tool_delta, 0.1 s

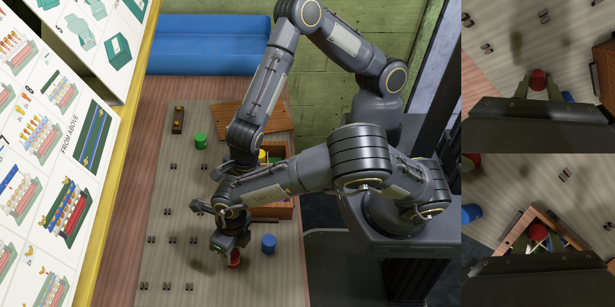R 33 984 764, 0 100 0, -69 0 72, 41. L 0 991 589, 0 100 0, 52 0 86, 35. Base. Camera 1050, 0 73 68, 100 0 0

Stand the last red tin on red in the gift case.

R500501486 L500500499500500500466 B500500500
